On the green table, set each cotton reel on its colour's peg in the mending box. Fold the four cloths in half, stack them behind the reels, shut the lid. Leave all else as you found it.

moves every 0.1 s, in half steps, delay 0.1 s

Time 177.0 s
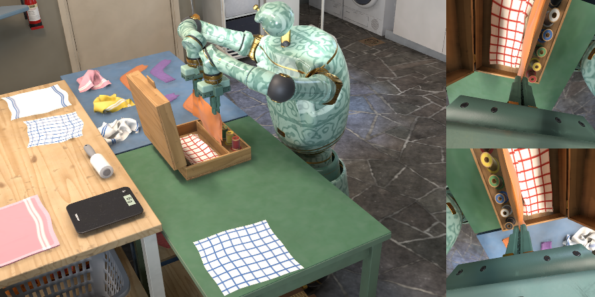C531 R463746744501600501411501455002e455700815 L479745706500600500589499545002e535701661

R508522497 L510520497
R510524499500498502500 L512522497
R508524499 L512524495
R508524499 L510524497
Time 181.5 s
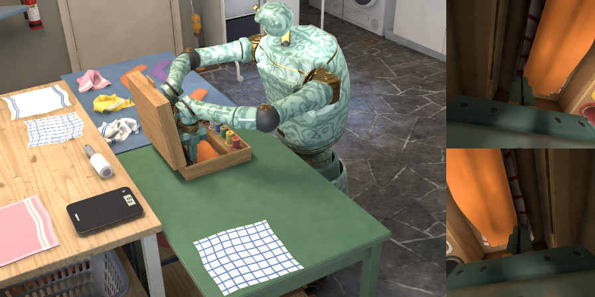C531 R438786730500600500411500455014e452730801 L455784691500600500589500546011e523730664

R492498496 L492498496
R490498495 L490498495
R490496495 L490498497
L494498498
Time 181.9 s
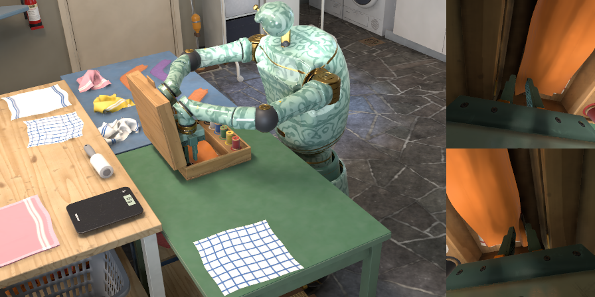C531 R436786729500600501411500455022e453730799 L453785690500600500589500546022e522731665

hold
hold
R502492502 L504490500
R504482502 L504480502
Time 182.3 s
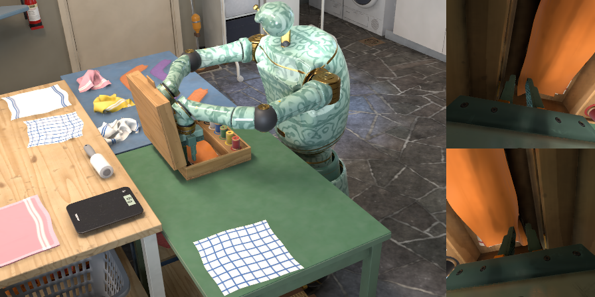C531 R435786728500600501411500455022e453730798 L453784689500600500589500546022e521730666

R508464504 L508464504
R512450505 L512450507
R517438509 L516436507
R523432511500500500509 L521432509500500500509
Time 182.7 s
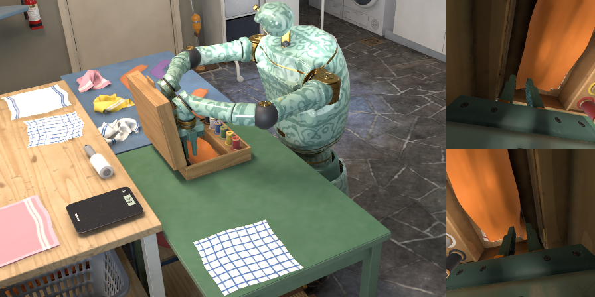C531 R437778729500600500411500455022e452724800 L454776690500600500589500546022e523724665

R529432518 L531434514
R537436520500500500510 L539436516500500500516
R537446522 L539444516
R535456520500500498520 L535454514502500498520
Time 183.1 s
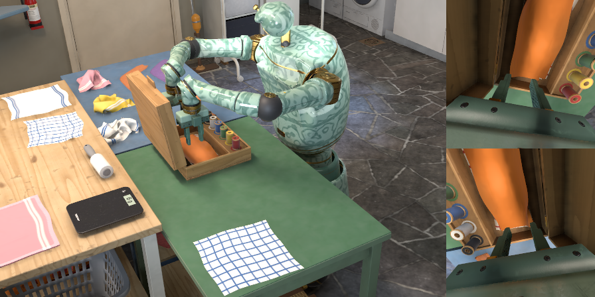C531 R443765733499600500411499455040e452715805 L461763693499600499589501546040e527716662

R525468516 L525470510
R515480509 L518480507
R508490504
hold
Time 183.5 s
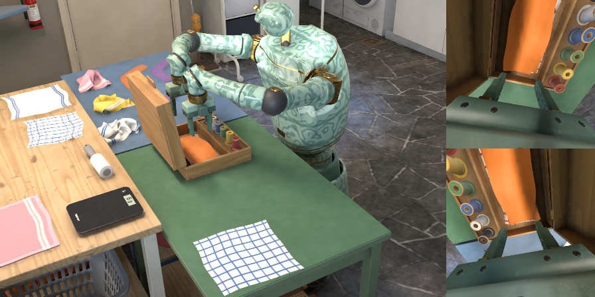C531 R447759735500600500411500455060e453712807 L466757695500600500589500546060e529712661

hold
hold
B500502500
B500506500
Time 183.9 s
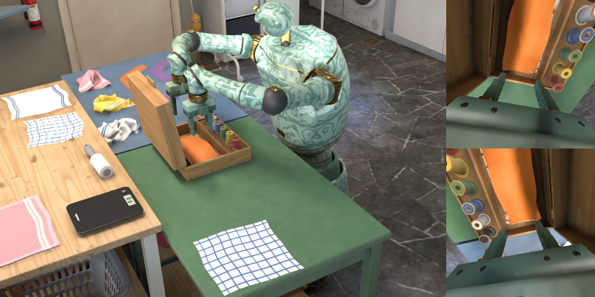C531 R447759735500600500411500455060e453712807 L466757695500600500589500546060e529712661

B500513500
L502498498 B500521500
B500528500
B501534500
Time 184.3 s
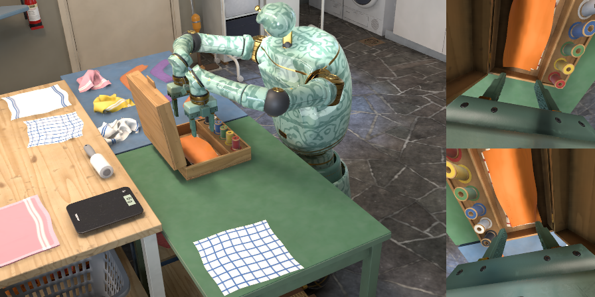C531 R450759730500600500411500455060e456712800 L468757689500600500589500545060e533712654

B501540500
B501547500
B500553500
B500557501
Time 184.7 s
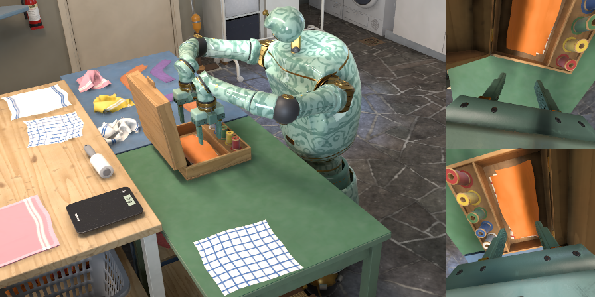C531 R458759714500600500411500455060e465712783 L476757673500600500589500546060e541712637

B500560501
B501564500
B501567500
B501570500
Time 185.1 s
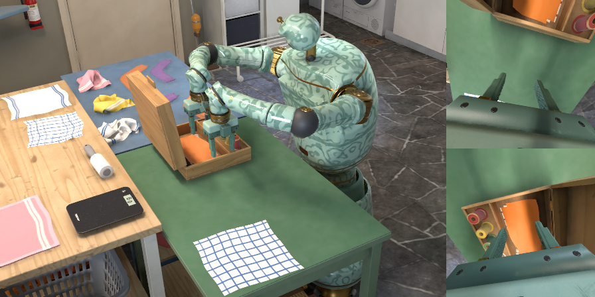C531 R470759691500600500411500455060e476712759 L488757650500600500589500546060e553712613

B501572501
B501573500
B501572500
B501572500
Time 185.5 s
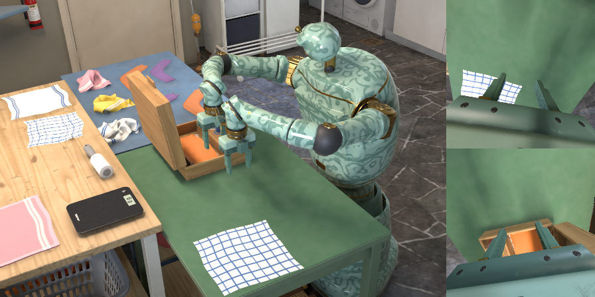C531 R483759663500600500411500454060e490712731 L501757623500600500589500546060e566712586

B500570501
B500568501
B501566501
B501562500
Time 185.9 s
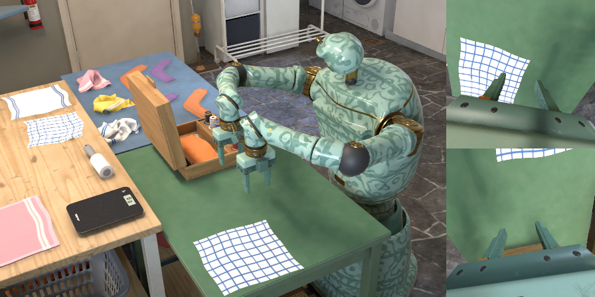C531 R496759637500600500411500454060e502712705 L514757596500600500589500546060e579712560

B501557500
B500553500
B500548500
B500542501
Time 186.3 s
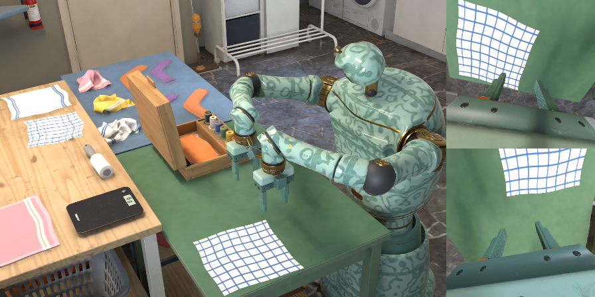C531 R507759616500600500411500454060e513712685 L525757575500600500589500546060e589712540

B501536500
B501529500
B500522500
B500515500
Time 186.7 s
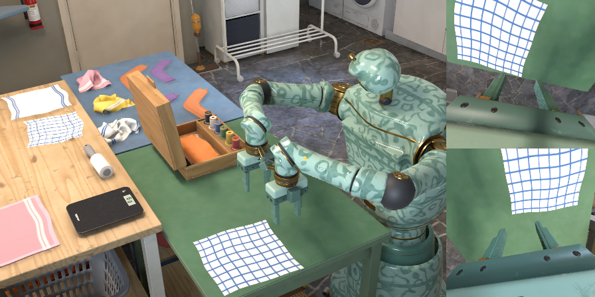C531 R513759602500600500411500454060e518712674 L531757562500600501589500546060e595712528

B500508500
hold
hold
hold
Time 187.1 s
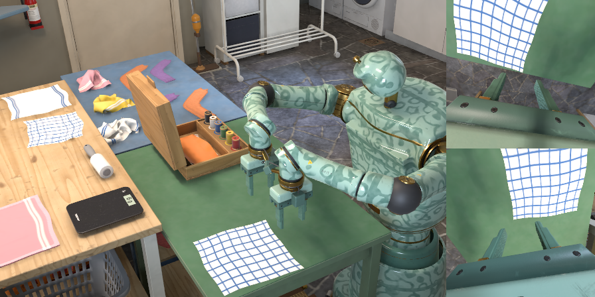C531 R514759600500600500411500454060e519712672 L533757559500600500589500546060e596712526

hold
hold
R498504500 L498504500
R492510497500502500503 L492510497500500500503
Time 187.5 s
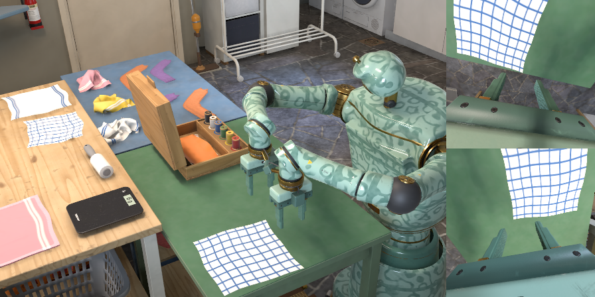C531 R514759600500600500411500454060e519712672 L532757560500600500589500546060e596713526

R484520495 L482520493500502500500
R478528493500504500503 L475528488500504500504
R473536490500504498500 L469536488
R467542488500506498503 L465542486500504500503
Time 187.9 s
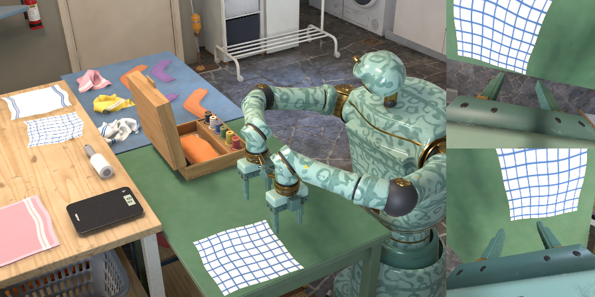C531 R511764599501600500410501456065e519716670 L528762558501600501590499544066e593717528

R465546488500506500500 L463544484
R465544488500506500503 L461544484500504502503
R467542488500504500500 L461542485498504502500
R467544488500504500504 L463544486498504502503
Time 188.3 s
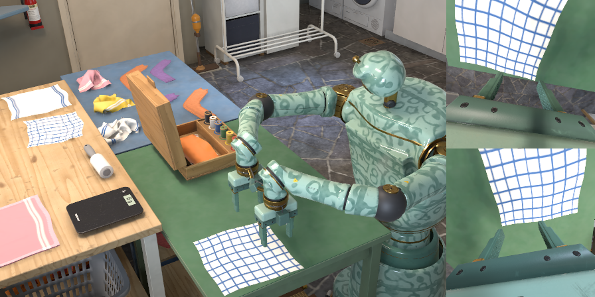C531 R503773596502600501408502460071e519723665 L520771554501600501591499542072e588724532

R467544488500506500500 L463544486500504502500
R467544488500508500500 L463546484500504500500
R473546488 L467546486
R476550492500502500500 L473548490500502502500
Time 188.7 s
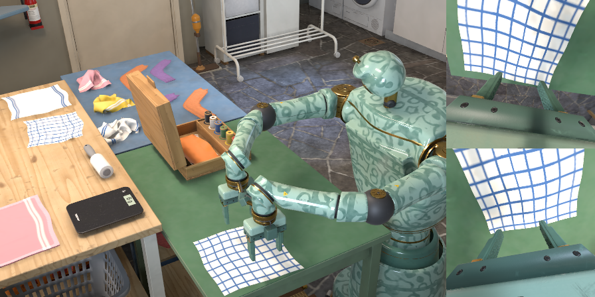C531 R496783593503600501407503464075e520730660 L512781551502600501592498540075e582731539

R486548495 L484548493
R494542498 L494544498
R500530500 L498532500
R502518502 L500520500
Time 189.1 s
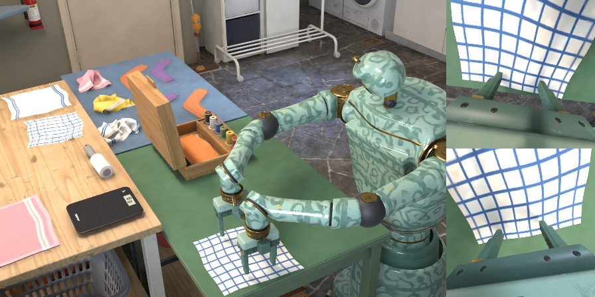C531 R494793592504600501407504464075e521735658 L509791550501600501592499539075e581736542

R502508500
hold
hold
hold
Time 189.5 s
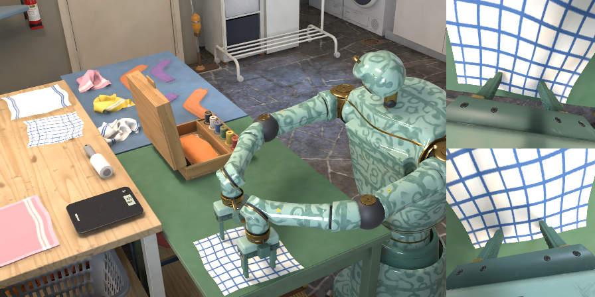C531 R494795592503600501407504464075e522736658 L509793550500600501592499539075e581737542

hold
R500500502 L502502502
R502504502 L502504502
R502506500 L502506500
R502506500 L502506500
R502506500 L502506500
